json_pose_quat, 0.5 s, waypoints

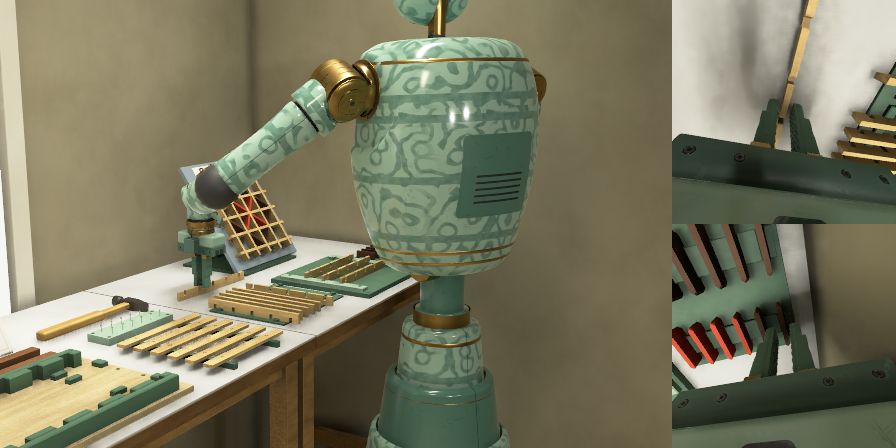R 484 -292 46, 4 -8 -100, 47 -88 9, 16. L 433 385 24, 1 1 -100, -90 -43 -1, 16. Base. Camera -1448 1177 569, 83 -52 -20, -53 -85 0
{"right": {"position": [0.484, -0.292, 0.046], "rotation": [0.045, 0.968, 0.246, 0.012], "gripper": 0.016}, "left": {"position": [0.433, 0.385, 0.024], "rotation": [0.005, -0.845, 0.535, -0.001], "gripper": 0.016}, "base": [0.000, 0.000, 0.000]}

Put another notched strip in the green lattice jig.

{"left": {"position": [0.433, 0.386, 0.018], "rotation": [0.004, -0.847, 0.531, -0.001], "gripper": 0.000}}
